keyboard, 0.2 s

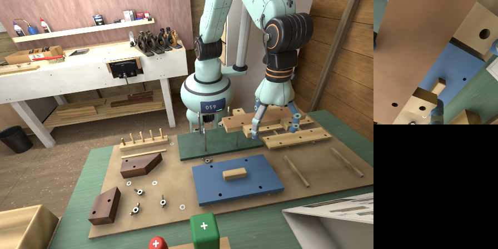R 211 354 428, 1 100 -1, 13 -1 -99, 118, tips 0 -73 146, 57 34 148, -53 33 148. Base. Camera 522, -7 61 79, 99 11 0

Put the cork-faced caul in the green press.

> a44 r3 w22 x15
